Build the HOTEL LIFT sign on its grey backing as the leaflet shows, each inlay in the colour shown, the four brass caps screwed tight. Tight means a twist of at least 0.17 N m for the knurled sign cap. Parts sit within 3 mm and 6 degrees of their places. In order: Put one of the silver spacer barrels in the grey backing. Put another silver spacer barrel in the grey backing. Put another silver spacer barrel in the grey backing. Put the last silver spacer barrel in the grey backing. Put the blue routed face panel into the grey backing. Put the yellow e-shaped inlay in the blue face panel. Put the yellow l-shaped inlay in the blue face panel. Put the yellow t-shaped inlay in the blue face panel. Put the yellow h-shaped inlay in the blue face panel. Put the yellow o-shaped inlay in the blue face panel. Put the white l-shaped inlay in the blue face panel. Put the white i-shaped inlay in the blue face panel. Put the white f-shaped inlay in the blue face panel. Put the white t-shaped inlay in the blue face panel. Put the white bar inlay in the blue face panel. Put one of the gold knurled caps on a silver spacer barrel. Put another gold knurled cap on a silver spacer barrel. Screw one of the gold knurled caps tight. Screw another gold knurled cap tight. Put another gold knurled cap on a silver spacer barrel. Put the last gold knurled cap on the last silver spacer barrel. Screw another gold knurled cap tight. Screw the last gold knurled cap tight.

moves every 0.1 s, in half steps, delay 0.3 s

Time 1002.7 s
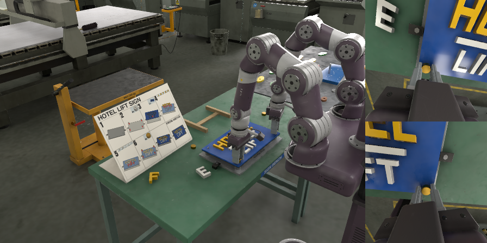C529 R600704580500600500562500578024e618581567 L548703526500600500582500558024e561580509

R500504498498616502500 L500502498500614500500
R500504498498616502500 L500502498500616500500
R500504498500614500500 L500502498500616500500
R500504498500616500500 L500502498500618500500
R500504498500618502500 L500502498500618500500
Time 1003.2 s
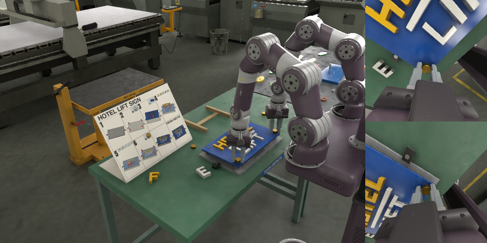C529 R600704580500600500598500479024e618581567 L548704526500600500588500453024e561580510

R500504498500618502500 L500502498500618498500
R500504498500608500500 L500502498500608498500
R500504498500566500500 L500500498500566500500
R500504498500524500500
L500500498500504500500
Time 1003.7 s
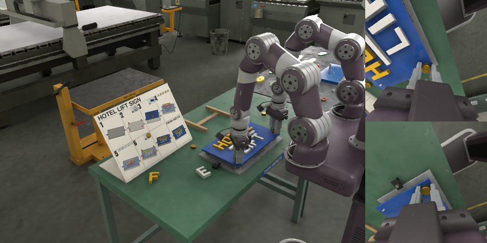C529 R600704580500600500526500403024e618581567 L548704526500600500498500400024e561580510

hold
hold
R500504498500500500515 L500502498500500500514
R500504498500500500506 L500502498500500500506
hold
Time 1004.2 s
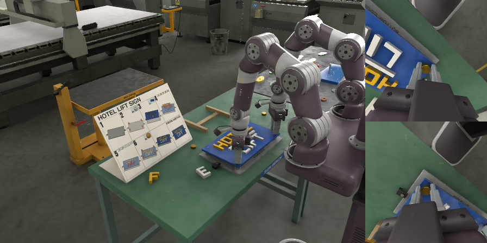C529 R600704580500600500507500400024e618581567 L548704526500600500478500402024e561580510

L500498498
R502496500500492502500 L502498498500492502500
R502498500500454502500 L502498498500452502500
R502500498500412500500 L502498500500412500500
R502500498500392498500 L502498500500392500500
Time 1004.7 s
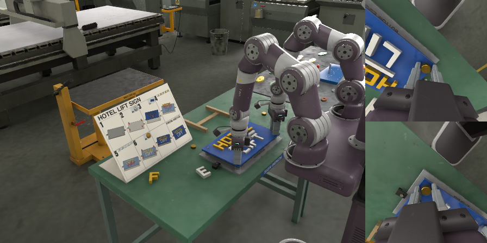C529 R600705580500600500507500400030e617581567 L547704526500600500479500402030e561580510

R500498500500390500500 L500500500500388500500
R500498500500390500500 L502500500500390500500
R502498498500388500500 L502498498500390500500
R502498498500388500500 L502498498500388500500
R502498500500388500500 L502498498498388500500
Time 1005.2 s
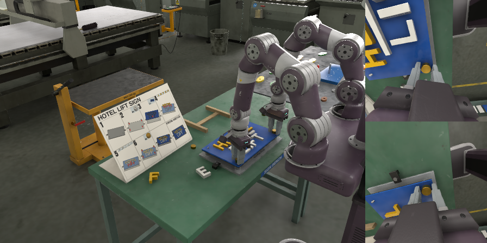C529 R600705580500600500581500441030e617581568 L547704526500600500562500421030e561580510

R502498500500388500500 L502498500498388500500
R502500500500390500500 L500500500500390500500
R502500498500390500500 L502500498500390500500
R502498498500390500500 L502498498500390500500
R502498498502390500500 L502498500500390502500
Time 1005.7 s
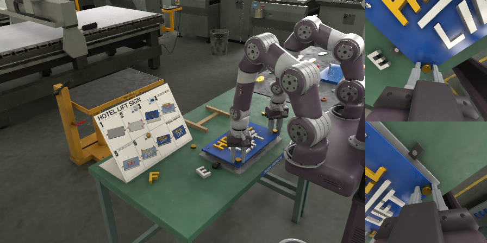C529 R600705580500600500590500543030e617581568 L547704526500600500599500517030e561580510

R502498500502388500500 L502498500500388502500
R500498500500390500500 L502498500500390500500
R500500500500390500500 L500500500500390500500
R502500500500388500500 L500500498500388500500
R502498498500390500500 L502498498500390500500
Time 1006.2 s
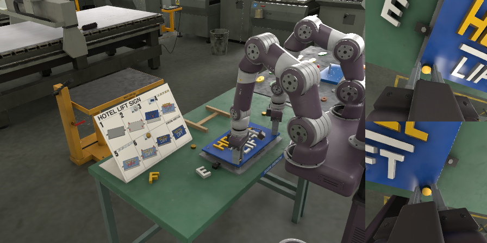C529 R600705580500600500507500600030e617581568 L548704526500600500534500594030e561580510

R502498498502390500500 L502498498500390500500
R502498498502390500500 L502498500500390502500
R502498500500388500500 L502498500500388502500
R502500500500390500500 L502498500500390500500
R502500500500390500500e506504497 L502500498500388500500
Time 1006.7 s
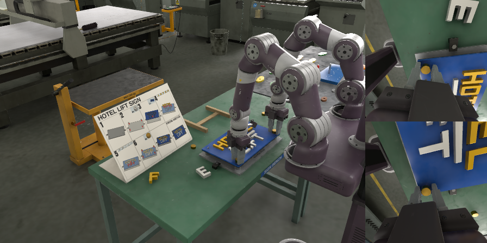C529 R600705580500600500416500554030e617581568 L547704526500600500434500575030e561580510

R500498498500396500500 L502500498500396500500
R500498498500436500500 L502498498500436500500
R502498500500478500500
hold
hold
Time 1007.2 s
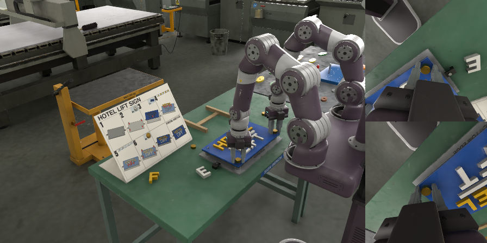C529 R600705580500600500409500459030e618581567 L547704526501600500401501486030e561580509

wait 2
L502498500
R504500497
L502498500
R502498500 L502498500
hold
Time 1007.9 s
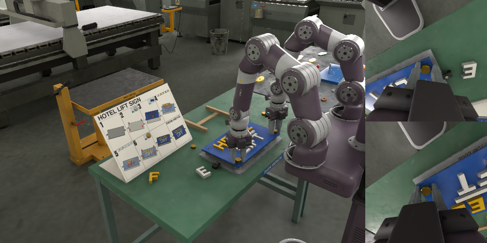C529 R600705580500600500410500456030e618581567 L548704526501600500401501483030e561580509

hold
R500500498500500500470 L502498500500500502470
hold
hold
hold
R502498498500526502500 L502500498500526500500
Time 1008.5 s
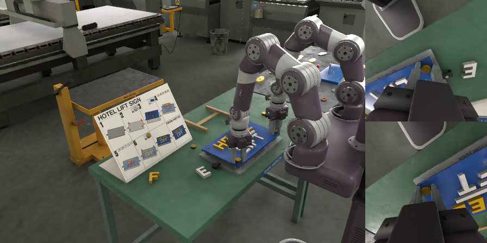C529 R600705580501600500410500456024e618581567 L548704526500600500401500483024e561580509

R502498498500574502500 L502500498500572500500
R502500498500606500500 L502500498500604500500
R502498498500612500500 L502500498500614500500
R502498498500614500500 L502500498500616498500
R502498498500616500500 L502500498500614498500
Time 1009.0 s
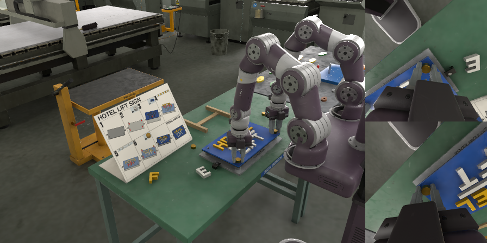C529 R600705580500600500400500491024e618581567 L548704526500600500402500519024e561580510

R502500498500616500500 L502500498500614500500
R502500498500614500500 L502500498500614500500
R502500498500614500500 L502500498500616498500
R502500498500614502500 L502500498500614498500
R502500498500616502500 L502500498500616500500
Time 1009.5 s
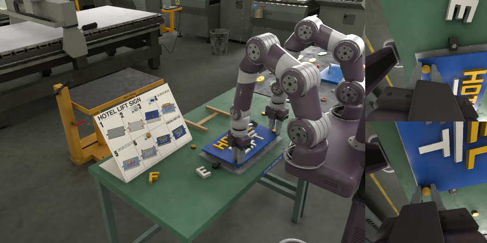C529 R600705580500600500448500585024e618581567 L548704526500600500473500596024e561580510

R502498500500616500500 L502500498500616500500
R502498500498616500500 L502500498500616500500
R502500500500616500500 L502500498500616500500
R502500500500616500500 L502500498500616500500
R502500500500614502500 L502500498500614500500
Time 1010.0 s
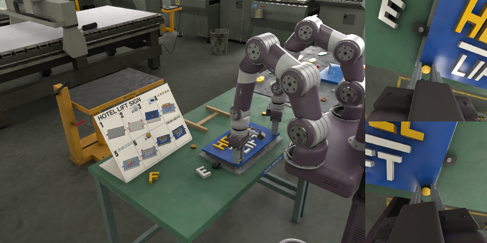C529 R600705580500600500552500585024e618581567 L548704526500600500574500568024e561580510

R502498500500614500500 L502500498500614498500
R502498500500614500500 L502500498500614498500
R502498500500616502500 L502500498500616500500
R502498500500616502500 L502500498500616500500
R502498500500616500500 L502500498500616500500
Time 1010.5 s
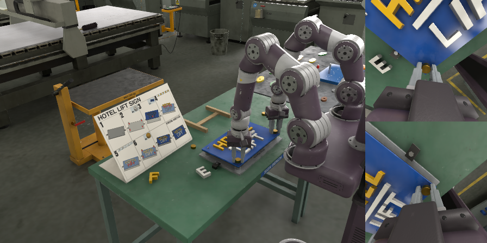C529 R600705580500600500600500492024e618581567 L548704526500600500594500465024e561580510

R502498500500616500500 L502500498500616500500
R502498500500616500500 L502500498500616500500
R502498500500616500500 L502500500500614500500
R502498500500590500500 L502500500500588500500
R502498500500542500500 L502498500500544500500
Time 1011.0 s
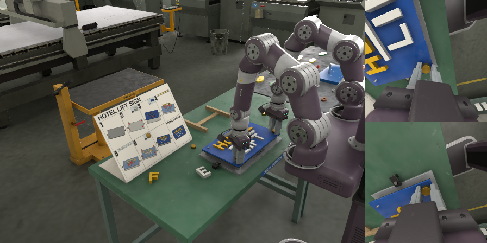C529 R600705580500600500538500407024e618581568 L548704526500600500510500401024e561580510

R502498500500510500500
hold
hold
R502498500500500500514 L502498498500500500515
R502498500500500500506 L502498498500500500506
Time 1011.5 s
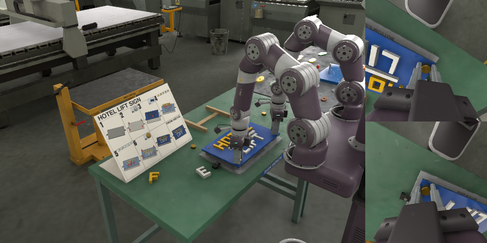C529 R600705580500600500486500401024e618581568 L548704526500600500460500408024e561580510

hold
L500500500
R502500498500474500500 L500500500500474500500
R502500498500428500500 L502498500500430500500
R502498498502398500500 L502498500500400500500
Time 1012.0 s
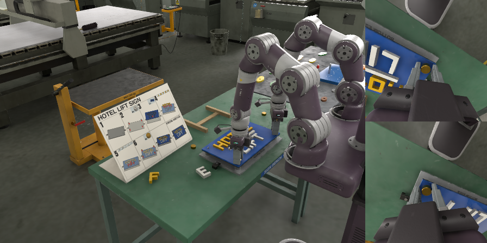C529 R600705580500600500486500401030e618581568 L548704526500600500460500408030e561580510

R502498500500392500500 L502498498500392502500
R502498500500392500500 L502498498500390502500
R500498500500390500500 L502500500500390500500
R500500498500390500500 L500500500500390500500
R502500498500390500500 L500498498500390500500
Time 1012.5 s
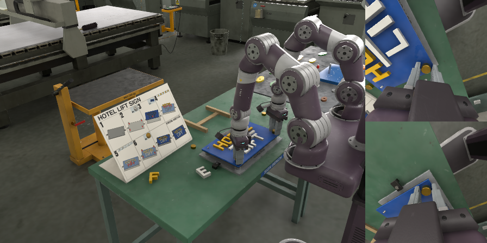C529 R600705580500600500560500420030e617581568 L548704526500600500536500407030e561580510

R504498497500392500500 L502498498500392500500
R502498498500390500500 L502498498500390500500
R500498500500390500500 L502498500500390500500
R500498500500388500500 L502498500500388500500
R502500500500390500500 L502500500498390500500
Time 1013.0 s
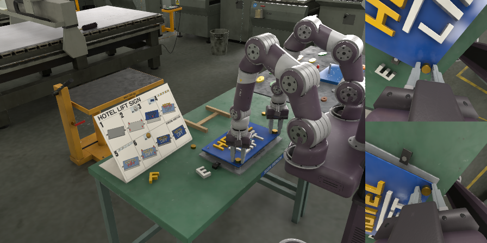C529 R600705580500600500599500512030e617581568 L548704526500600500599500484030e561580510

R502500498502390500500 L502500498500390500500
R502498498502390500500 L502498498500390500500
R502498498500390500500 L502498498500390500500
R502498500500390500500 L502498500500390500500
R502498500502390500500 L502498500500390500500
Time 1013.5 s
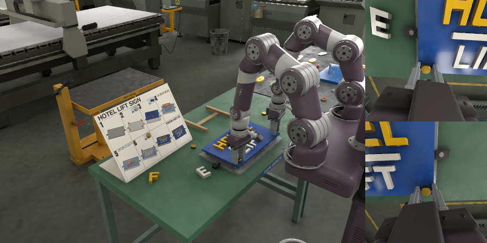C529 R600705580500600500537500593030e617581568 L548704526500600500561500579030e561580510

R502498500502390500500 L502498500500392500500
R502498498500390500500 L502500498500392502500
R502500498500392500500 L500500498500390502500
R502500500502390500500 L500498500500390500500
R500498500502390500500 L502498500500390500500
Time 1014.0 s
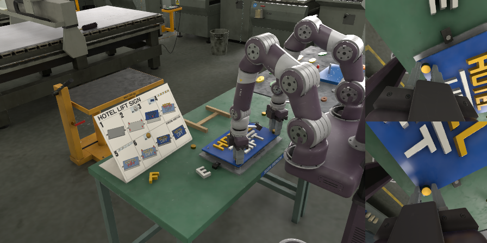C529 R600705580500600500437500578030e617581568 L548704526500600500462500592030e561580510

R500498498500390500500 L502498500500390500500
R502498498500390500500 L502498498500390500500
R502498500500390500500 L500498498500390502500
R502498500500416500500 L500498500500416502500
R502500500500460500500 L502498500500460500500
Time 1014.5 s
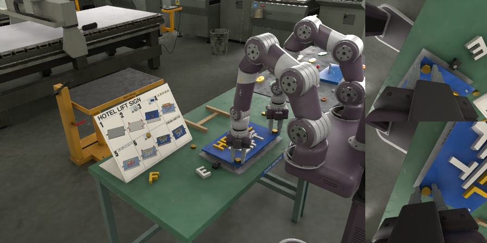C529 R600705580500600500401500484030e617581568 L548704526501600500401501512030e561580510

hold
hold
hold
R502498498500502500470 L502500500500500500470
hold
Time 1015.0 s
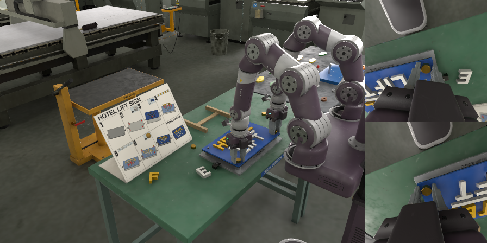C529 R600705580500600500421500439030e617581568 L548704526500600500407500463030e561580510

hold
L502498498
R502498500500526500500 L502498498500528500500
R502498500500572500500 L502498498500574500500
R502498500500604500500 L502498498500604500500
R502498500500614500500 L502498498500614500500
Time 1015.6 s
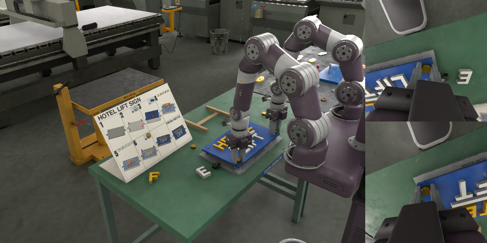C529 R600705580500600500419500442024e617581568 L548704526500600500406500466024e561580510

R502498500500616500500 L502498498500614500500
R502498500500616500500 L502498498500616500500
R502498500500616500500 L502498498500616500500
R502498500500616500500e505502495 L502498498500616500500e498500500
R502498500500616500500 L502498498500616498500
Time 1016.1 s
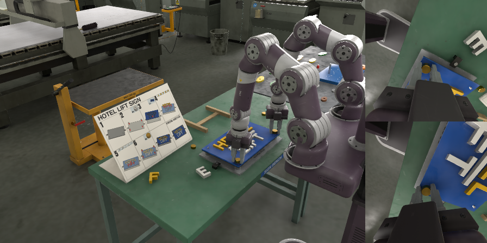C529 R600705580500600499407500536024e617581568 L548704526500600500420500561024e561580510

R502498500500618500500 L502498498500616498500
R502498500500616500500 L502498498500616500500
R502498500500616500500 L502498498500616500500
R502498500500614500500 L502498498500614500500
R502498500500614500500 L502498498500614500500
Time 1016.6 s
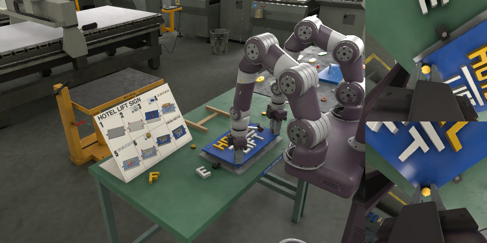C529 R600705580500600500492500600024e618582568 L548704526500600500519500598024e561580510

R502498500500614500500 L502498498500614498500
R502498500500616500500 L502498500500616498500
R502498498500616500500 L502498500500616500500
R502498498500616500500 L502498500500614500500
R502498498500614500500 L502498500500614500500
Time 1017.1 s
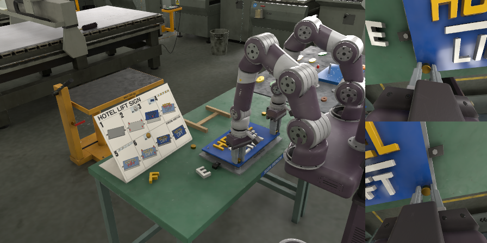C529 R600705580500600500585500553024e618582568 L548704526500600500596500527024e561580511

R502498498500614502500 L502498500502616500500
R502498498500616502500 L502498500500616498500
R502498498500616502500 L502498500500616500500
R502498500500614502500 L502498500500616500500
R502498500500614500500 L502498500502614500500
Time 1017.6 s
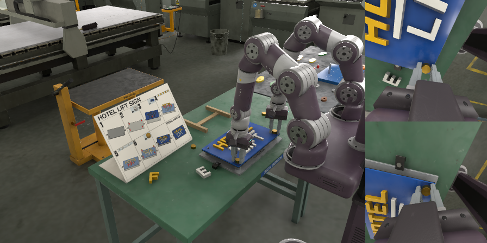C529 R600705580500600500585500448024e617582568 L548704526500600500568500426024e560580511

R502498500500590500500 L502498500502588500500
R502498500500542500500 L502498498500542500500
R502498500500510500500 L502498498500510500500
hold
hold
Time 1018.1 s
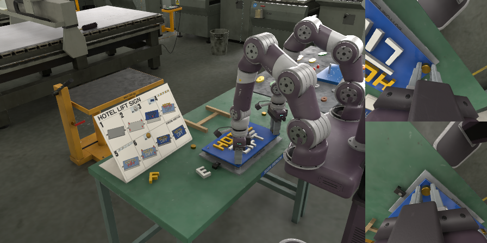C529 R600706580500600500507500400024e617582568 L548704526500600500480500402024e560580511

R502498500500498500514 L502498500500500500514
R502498500500498500506 L502498500500500500506
hold
hold
R500498498500474500500 L500500498500474500500
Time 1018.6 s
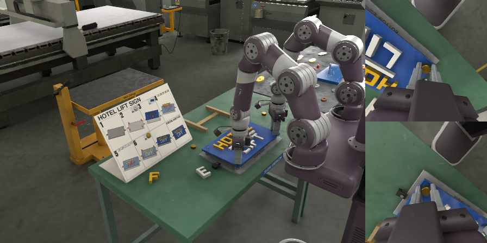C529 R600705580500600500506500400035e618582568 L548704526500600500478500402037e560580511

R500498498500430500500 L500500498500430500500
R502498498500400500500 L502498498500400500500
R502500500500390500500 L502498500500388500500
R502500500500388502500 L502498500500388502500
R502498498500388500500 L502498500498390502500
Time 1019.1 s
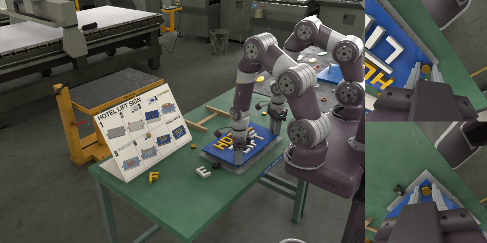C529 R600705580500600500540500408030e617582567 L548704526500600500513500401030e560580511

R502498498500390500500 L502498498500390500500
R500498500500390500500 L500498498500390500500
R502498500500390500500 L500498498500390500500
R502498498500390500500 L502500500500390500500
R502498498500388500500 L502500500500388500500
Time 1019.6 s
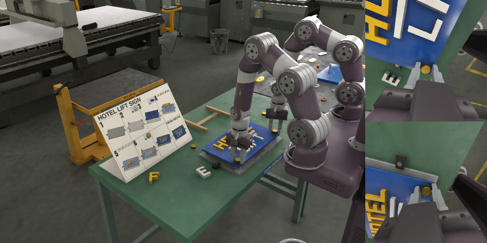C529 R600705580500600500600500491030e617582568 L548704526500600500593500464030e560580511

R500498500502388500500 L502498498500388500500
R502500500502390500500 L502498498500390500500
R502500498500390500500 L502498500500390500500
R502498498500390500500 L502498500500390500500
R502498500502390500500 L502498500500390500500
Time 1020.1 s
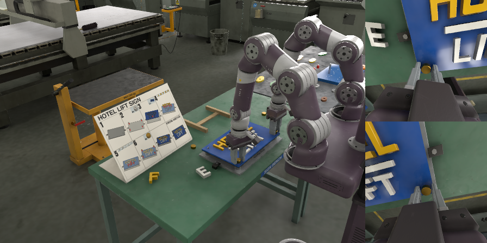C529 R600705580500600500556500583030e618582568 L548704526500600500577500564030e560580511

R502498500502390500500 L502498498500390500500
R502498498500390498500 L502498498500390500500
R502498498500388498500 L502498500500388500500
R500500500500388500500 L502500500500388502500
R500500500500390502500 L502500498498390502500
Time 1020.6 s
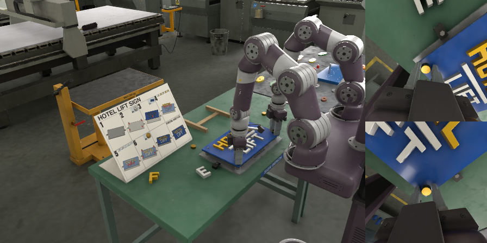C529 R600705580500600500456500590030e617582568 L548704526500600500482500598030e560580511

R502498500500390502500 L502498498500390500500
R502498500502388500500 L500498500500388500500
R502498498502388500500 L500498500500388500500
R500498498500414500500 L502498500500414502500
R500498500500460500500 L502498498500460502500
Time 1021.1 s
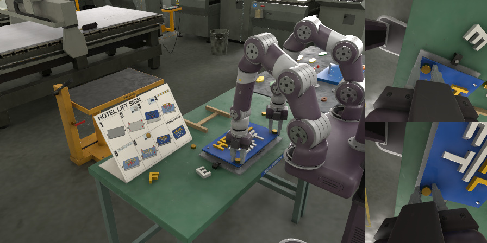C529 R600705580500600500400500504030e617582568 L548704526500600500405500532030e560580511

R502498500
L502500500500500500500
hold
R502500500500500500470 L500498498500500500470
hold
